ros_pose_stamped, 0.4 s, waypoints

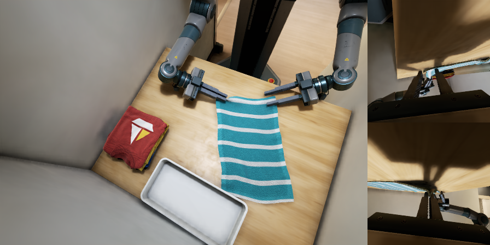R 412 -68 45, 0 92 -40, -100 2 6, 5. L 354 117 18, 35 -85 -39, 93 36 5, 41. Camera 789 -23 812, -27 -21 -94, -31 94 -12
right_pose: {position: {x: 0.4117, y: -0.0682, z: 0.0453}, orientation: {x: -0.574, y: 0.610, z: 0.398, w: 0.374}}
right_gripper: {position: 0.0053}
left_pose: {position: {x: 0.3540, y: 0.1170, z: 0.0177}, orientation: {x: 0.483, y: 0.679, z: -0.295, w: 0.468}}
left_gripper: {position: 0.0410}

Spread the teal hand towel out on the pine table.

right_pose: {position: {x: 0.4118, y: -0.0688, z: 0.0448}, orientation: {x: -0.572, y: 0.613, z: 0.396, w: 0.375}}
right_gripper: {position: 0.0066}
left_pose: {position: {x: 0.3535, y: 0.1173, z: 0.0158}, orientation: {x: 0.489, y: 0.678, z: -0.295, w: 0.464}}
left_gripper: {position: 0.0350}
